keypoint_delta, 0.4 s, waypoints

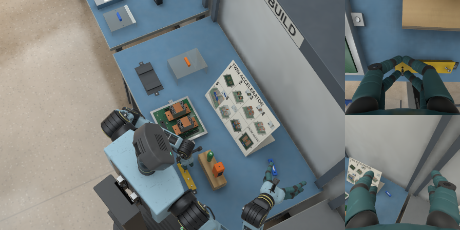R 402 1442 394, 63 37 68, 77 -21 -60, 112, tips 19 -66 131, 19 66 131, -19 66 131, -19 -66 131. L 51 2009 630, 0 100 0, 44 0 -90, 0, tips 19 7 131, 19 -7 131, -19 -11 132, -19 11 132. Base. Camera 2907, -1 91 41, 100 1 0

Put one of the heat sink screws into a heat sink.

R500500500 L505434555500500499500499499t500499500i500502500m500503499r500496499 B500500500
